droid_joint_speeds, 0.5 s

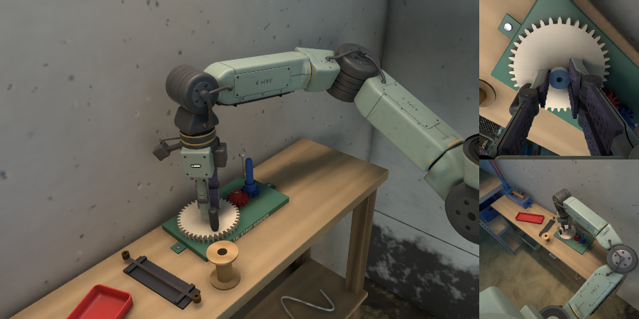R joints 15 114 -81 93 -65 97 42, 638 295 56, 0 0 -100, 63 -78 0, 22. Torso joints 535. Camera 121 677 552, 62 -58 -53, -71 -71 -6

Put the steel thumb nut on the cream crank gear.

[-0.04, -0.15, 0.13, 0.00, -0.13, 0.15, -0.63, 0.69, -0.002]
